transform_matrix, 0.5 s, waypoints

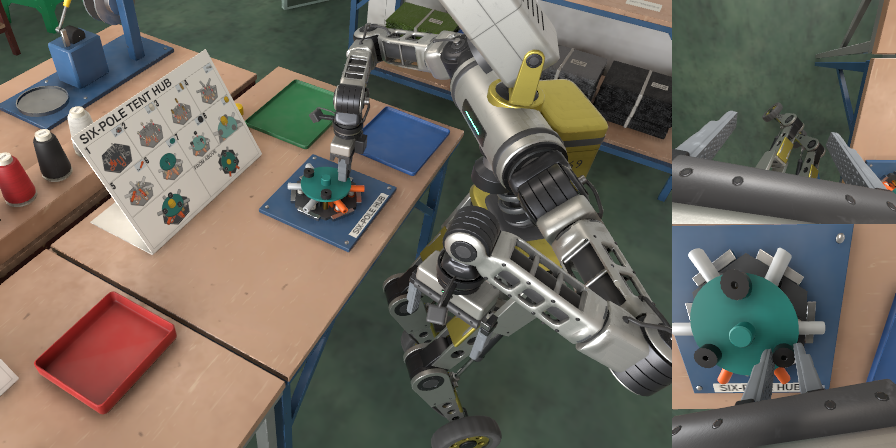R 310 -202 71, 0 0 -100, -46 -89 0, 25. L 271 377 240, 0 0 -100, 60 -80 0, 110. Base. Camera 558 859 997, -15 -68 -71, -98 18 4
right matrix: 0.886 -0.464 0.001 0.310 -0.464 -0.886 -0.001 -0.202 0.001 0.000 -1.000 0.071; gripper: 0.025
left matrix: 0.798 0.603 0.000 0.271 0.603 -0.798 -0.001 0.377 -0.001 0.001 -1.000 0.240; gripper: 0.110
base: 0.000 0.000 0.000

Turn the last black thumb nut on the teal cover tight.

right matrix: 0.542 -0.841 0.001 0.311 -0.841 -0.542 -0.002 -0.202 0.002 0.000 -1.000 0.071; gripper: 0.000
left matrix: 0.798 0.603 -0.001 0.271 0.603 -0.798 -0.001 0.377 -0.001 0.001 -1.000 0.240
